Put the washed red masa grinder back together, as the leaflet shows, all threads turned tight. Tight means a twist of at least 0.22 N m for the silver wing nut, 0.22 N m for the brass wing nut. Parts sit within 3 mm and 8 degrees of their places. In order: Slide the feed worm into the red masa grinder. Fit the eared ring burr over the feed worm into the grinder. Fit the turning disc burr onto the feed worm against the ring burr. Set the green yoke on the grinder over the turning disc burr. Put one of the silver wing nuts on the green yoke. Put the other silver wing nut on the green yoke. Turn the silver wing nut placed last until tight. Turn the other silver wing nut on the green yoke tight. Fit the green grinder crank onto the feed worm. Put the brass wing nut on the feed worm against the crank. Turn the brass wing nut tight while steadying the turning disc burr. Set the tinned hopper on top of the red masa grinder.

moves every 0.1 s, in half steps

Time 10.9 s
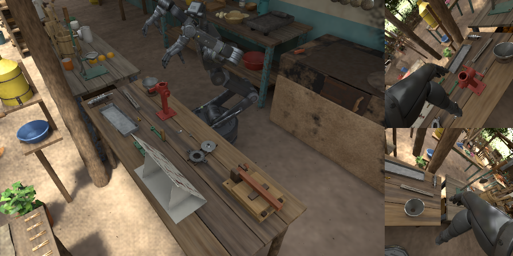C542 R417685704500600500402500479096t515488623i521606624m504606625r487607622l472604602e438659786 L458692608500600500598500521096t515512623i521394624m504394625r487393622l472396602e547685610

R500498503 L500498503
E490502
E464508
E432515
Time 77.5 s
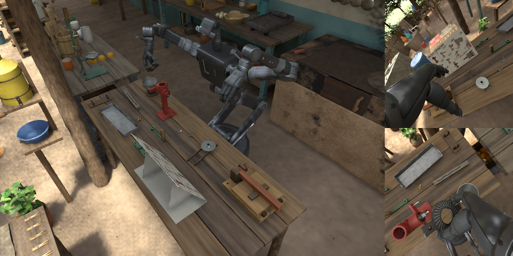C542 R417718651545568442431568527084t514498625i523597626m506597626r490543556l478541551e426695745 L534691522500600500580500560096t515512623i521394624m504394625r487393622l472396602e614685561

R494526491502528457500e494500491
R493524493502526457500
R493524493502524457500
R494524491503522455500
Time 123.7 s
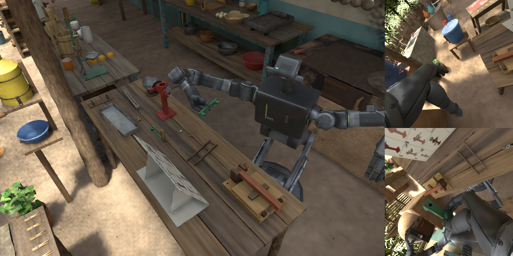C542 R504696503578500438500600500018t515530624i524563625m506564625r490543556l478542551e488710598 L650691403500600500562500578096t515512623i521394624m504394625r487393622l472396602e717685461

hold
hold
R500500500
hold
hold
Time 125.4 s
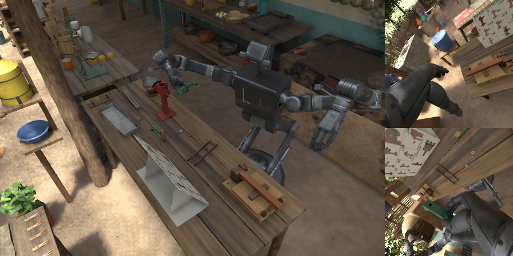C542 R476696552573499432501600499018t515530624i524563625m506564625r490543556l478542551e468710646 L613691440500600500568500573096t515512623i521394624m504394625r487393622l472396602e685685491

B496487496
B498493498
B498486496
B495471492
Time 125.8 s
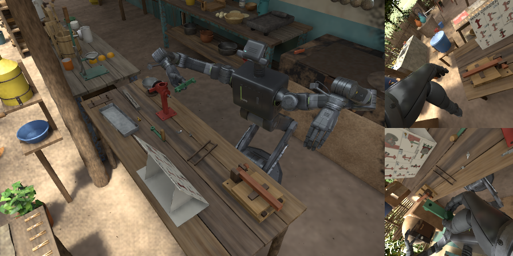C542 R474696556572500431500600500018t515530624i524563625m506564625r490543556l478542551e465710653 L610692442499600501569500572096t515512623i521394624m504394625r487393622l472396602e681686495

B491457489
B489448486
B488443485
B488443485
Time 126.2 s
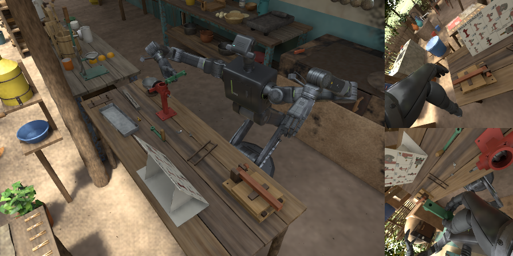C542 R458696582569499428501600499018t515530624i524563625m506564625r490543556l478542551e456710677 L589691462500600500572500569096t515512623i521394624m504394625r487393622l472396602e665685510

B489446486
B491453487
B493464490
B495476493
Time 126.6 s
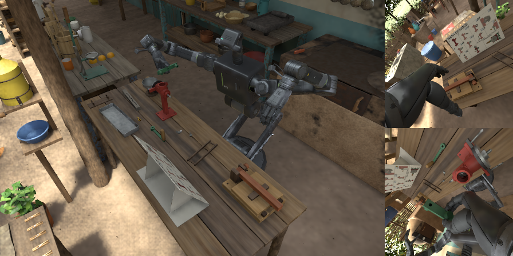C542 R446696604566499425501600499018t515530624i524563625m506564625r490543556l478542551e447710699 L573691480500600500575500566096t515512623i521394624m504394625r487393622l472396602e650685524

B498489497
B499493498
B498483495
B497468491
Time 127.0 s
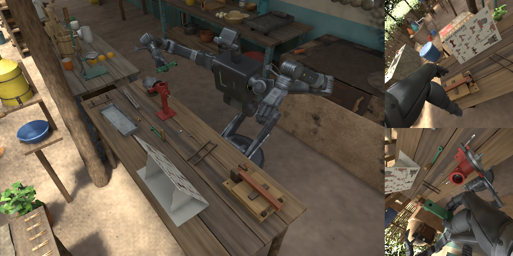C542 R446696607566500425500600500018t515530624i524563625m506564625r490543556l478542551e445710705 L571692481500600501575500566096t515512623i521394624m504394625r487393622l472396602e645686528

B495456489
B494447487
B493442485
B493443485
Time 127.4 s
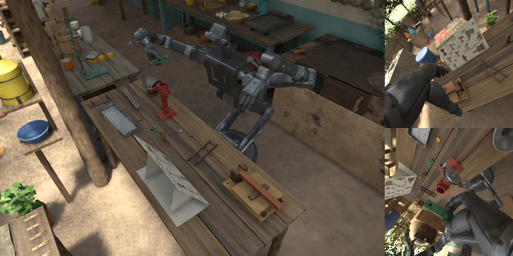C542 R432696630563499422501600500018t515530624i524563625m506564625r490543556l478542551e436710729 L552691500500600500578500563096t515512623i521394624m504394625r487393622l472396602e629685544

B494448487
B495455489
B496465491
B497479494
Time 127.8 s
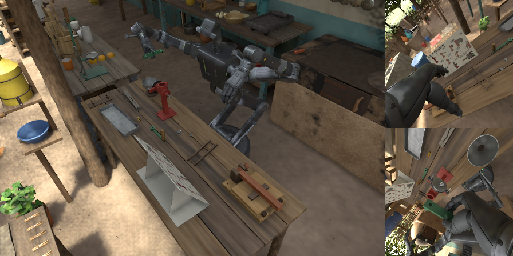C542 R419696655560499420501600499018t515530624i524563625m506564625r490543556l478542551e428710749 L534691520500600500580500560096t515512623i521394624m504394625r487393622l472396602e615686558

hold
hold
hold
hold
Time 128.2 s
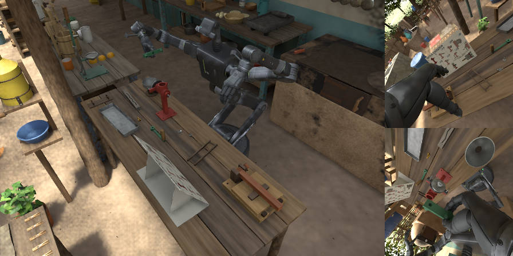C542 R420696655560500420500600500018t515530624i524563625m506564625r490543556l478542551e428710751 L534692520500600501580500559096t515512623i521394624m504394625r487393622l472396602e613686559

hold
hold
hold
hold
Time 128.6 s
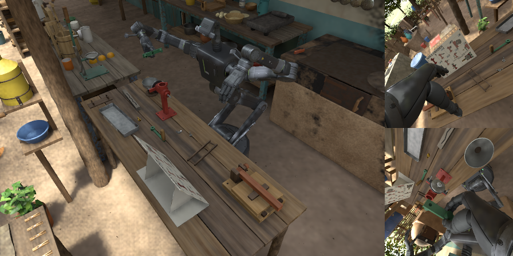C542 R419696656559500420500600500018t515530624i524563625m506564625r490543556l478542551e428710752 L533691521500600500580500559096t515512623i521394624m504394625r487393622l472396602e613685559

R501500498
R496516495
R493538490
R487564483
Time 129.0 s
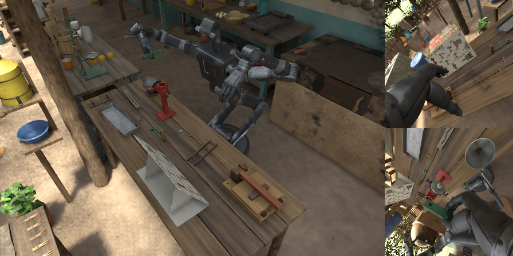C542 R418700655559500420500600500018t515530624i524563625m506564625r490543556l478542551e428711752 L533691521500600500580500559096t515512623i521394624m504394625r487393622l472396602e613685560

R482582477
R477598474
R477608471
R477612471
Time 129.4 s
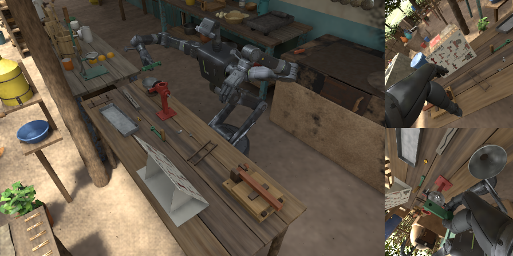C542 R414720650560499420501600500018t515530624i524563625m506564625r490543556l478542551e428715752 L533691521500600500580500559096t515512623i521394624m504394625r487393622l472396602e613685560

R478604472
R489586467
R501562464e485506480
R513532465
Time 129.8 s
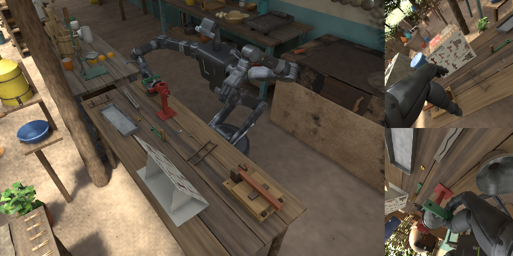C542 R411739643560499420501600500018t515530624i524563625m506564625r490543556l478542551e425719748 L533691521500600500580500559096t515512623i521394624m504394625r487393622l472396602e613685559

R518510468
R514500480
hold
hold
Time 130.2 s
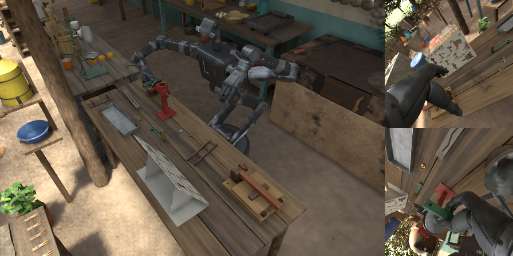C542 R414741638560500420500600500018t515530624i524563625m506564625r490543556l478542551e424719746 L533692521500600500580500559096t515512623i521394624m504394625r487393622l472396602e613685559

hold
R502496501
R503496500502500501500
R506496495503500502500
R510496490502500504500
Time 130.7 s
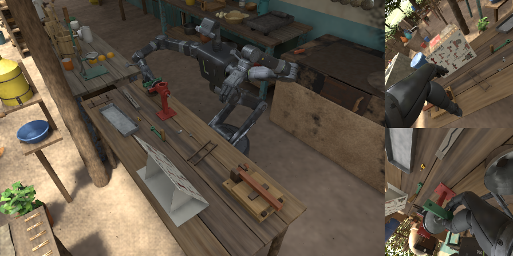C542 R414741638559501419500600501018t515530624i524563625m506564625r490543556l478542551e423719746 L533691521500600500580500559096t515512623i521394624m504394625r487393622l472396602e613685559

R512496487
R509498487
R506498492
hold
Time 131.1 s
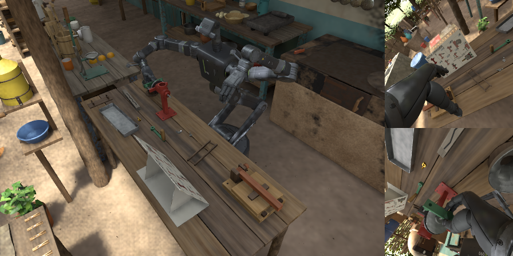C542 R416741635559502420498600501018t515530624i524563625m506564625r490543556l478542551e423719745 L533692521500600500580500559096t515512623i521394624m504394625r487393622l472396602e613685559

hold
hold
hold
R510498490
R517498480
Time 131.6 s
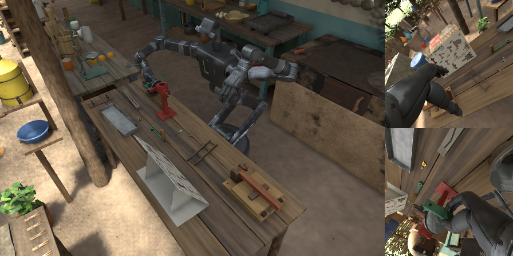C542 R417741634559502420498600501018t515530624i524563625m506564625r490543556l478542551e423719744 L533691521500600500580500559096t515512623i521394624m504394625r487393622l472396602e613685559

R520498472
R519498474
R515498479
R512496487500498500500
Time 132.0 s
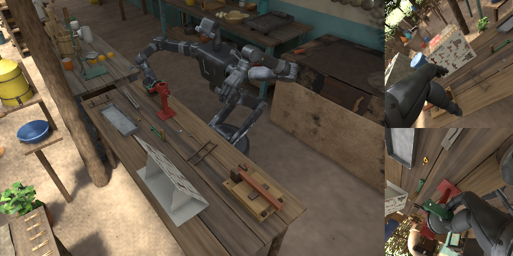C542 R420741629559502420498600501018t515530624i524564625m506564625r490543556l478542551e421719741 L533692521500600500580500559096t515512623i521394624m504394625r487393622l472396602e613685559

R506496495
R505496496500500500500
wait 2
R503498500
R502498501t501519494i498489497m500491497
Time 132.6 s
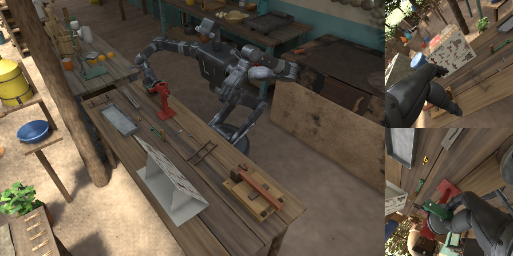C542 R421741629560502420498600502018t515530624i524563625m506563625r490543556l478542551e420719741 L533691521500600500580500559096t515512623i521394624m504394625r487393622l472396602e613685559

Rt500507498i499496499m500497499
Rt500499500i500501500m500501500
Rt500499500i500501500
Rt500498500i500501500m500502500
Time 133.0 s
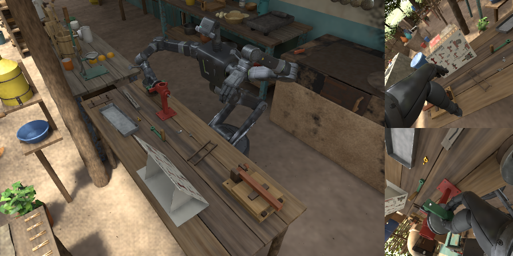C542 R421741629560502420498600502021t515529624i524565626m507565625r490543556l478542551e420719741 L533691521500600500580500559096t515512623i521394624m504394625r487393622l472396602e613685560

Rt500498500i500502500m500502500
Rt500494500i500505499m500506500r500499501l500499501
Rt500492500i500507499m500510500r500500503l501497503
Rt500494500i500506500r500499504l500499504
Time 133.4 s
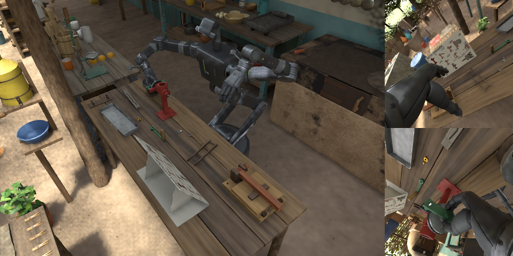C542 R421741629560502420498600502036t515522624i524572625m507573625r490543558l478540553e420719741 L533692521500600500580500559096t515512623i521394624m504394625r487393622l472396602e613685559

Rm500503500r500498507l500499503
Ri500501500m500499500l501500505
Rr500500503
Rr500500502l501500504
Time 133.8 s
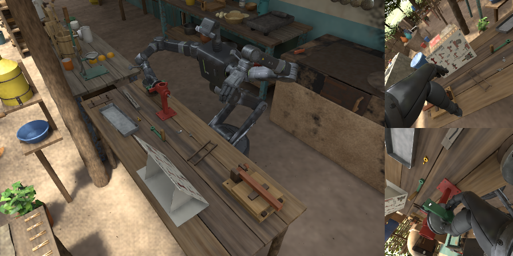C542 R421741629560502420498600502038t515520624i524573625m507573625r490541564l479539558e420719741 L533692521500600500580500559096t515512623i521394624m504394625r487393622l472396602e613685559

Rm500500501l500500502
hold
R499500502r500499501
R494500508
R487498518
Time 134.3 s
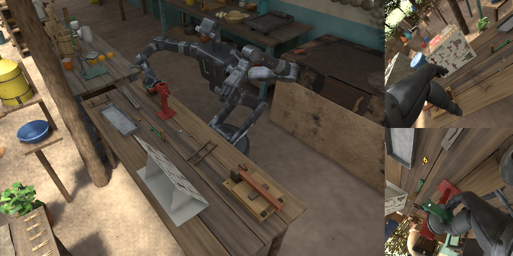C542 R420741630560502420498600502039t515520624i524573625m507574626r490540566l479539559e421719741 L533692521500600500580500559096t515512623i521394624m504394625r487393622l472396602e613685559

R477498528
R469494529
R454478509
R443456484
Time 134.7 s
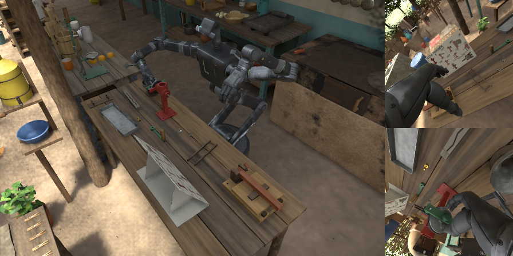C542 R412738633560502420498600501039t515520624i524573625m507574626r490540566l479539559e421719742 L533691521500600500580500559096t515512623i521394624m504394625r487393622l472396602e613685559

R453430473e475476455
R474416481
R511424508
R541442529
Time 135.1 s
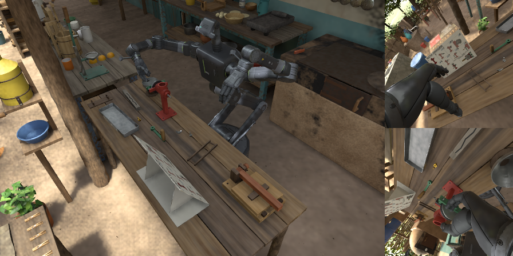C542 R409723631560503420498600502039t515520624i524573625m507574626r490540566l479539559e418714736 L533692521500600500580500559096t515512623i521394624m504394625r487393622l472396602e613685559

R546458535
R533472526
R517486514
R505496503
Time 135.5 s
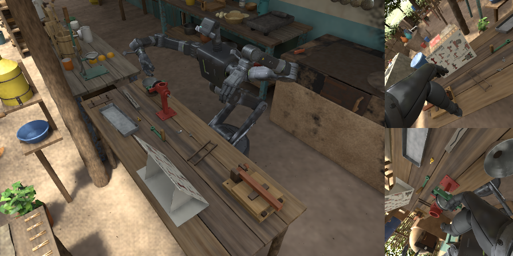C542 R415718636559502420498600502039t515520624i524573625m507574626r490540566l479539559e421713742 L533691521500600500580500559096t515512623i521394624m504394625r487393622l472396602e613685559

hold
hold
hold
R500498500499500502500
R496500499498500506500
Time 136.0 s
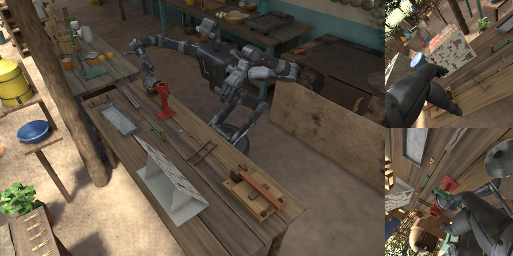C542 R415718636560502420498600501039t515520624i524573625m507574626r490540566l479539559e421713742 L533691521500600500580500559096t515512623i521394624m504394625r487393622l472396602e613685559

R490502497496502512500
R485502494494502518500
R479502492491502523500
R474500489489502532500e502496504
